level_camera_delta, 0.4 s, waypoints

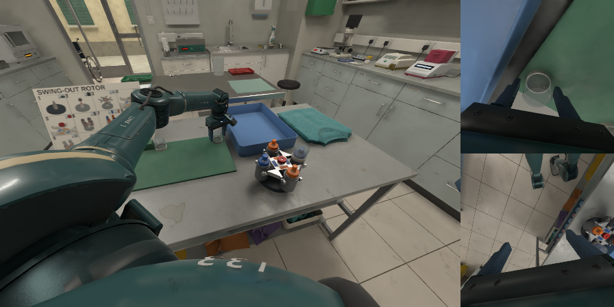R 351 155 86, 0 100 0, -82 0 57, 110. L -65 444 649, -10 98 14, -79 1 -62, 66. Base. Head 35 41. Camera 487, 0 66 76, 100 0 0

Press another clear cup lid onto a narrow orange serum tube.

R500501500 L499500500500499501455 B500500500 E500500
